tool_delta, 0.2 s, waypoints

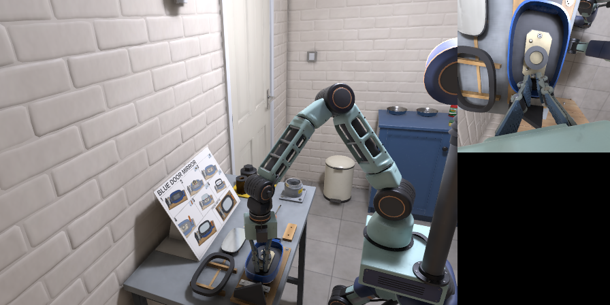R 61 732 776, 0 100 0, 100 0 2, 13. Base. Camera 1601, -2 40 92, 100 6 0

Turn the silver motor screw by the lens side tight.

R502506500500500427494
